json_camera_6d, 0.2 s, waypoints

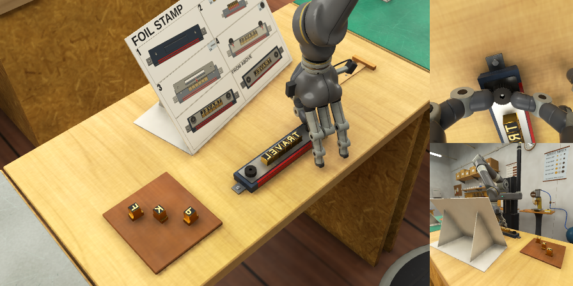R 217 -37 1193, 6 69 72, 39 65 -65, 19, tips 0 -21 157, 30 95 176, 0 22 159, -30 95 177. Camera 882, -7 -69 -72
{"arm": {"position": [0.217, -0.037, 1.193], "rotation": [0.920, -0.322, 0.225, 0.388, 0.652, -0.652], "gripper": 0.019, "thumb": [0.000, -0.021, 0.157], "index": [0.030, 0.095, 0.176], "middle": [0.000, 0.022, 0.159], "ring": [-0.030, 0.095, 0.177]}}

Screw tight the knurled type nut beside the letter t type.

{"arm": {"position": [0.216, -0.036, 1.193], "rotation": [0.955, -0.252, 0.155, 0.290, 0.682, -0.672], "gripper": 0.004, "thumb": [0.000, -0.016, 0.155], "index": [0.030, 0.094, 0.176], "middle": [0.000, 0.014, 0.156], "ring": [-0.030, 0.094, 0.177]}}
